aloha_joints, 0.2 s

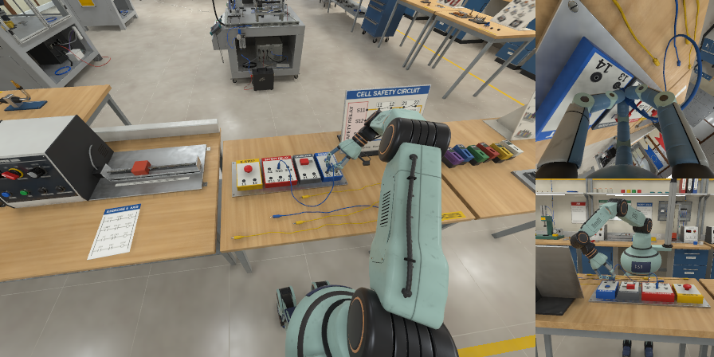R joints 28 59 58 30 87 -142, 519 -160 80, -18 60 -78, -16 76 63, 5, tips 0 -8 143, 12 2 144, -11 3 144. Torso joints 275. Base. Camera 45 200 715, 58 -8 -81, -14 -99 0
[0.486, 1.035, 1.005, 0.528, 1.518, -2.475, 0.04, 0.000, -0.008, 0.143, 0.012, 0.002, 0.144, -0.011, 0.003, 0.144, 0.275, 0.000, 0.000, 0.000]

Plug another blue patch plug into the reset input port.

[0.486, 1.038, 1.003, 0.528, 1.516, -2.476, 0.00, 0.000, -0.007, 0.143, 0.001, 0.001, 0.139, -0.002, 0.001, 0.140, 0.275, 0.000, 0.000, 0.000]
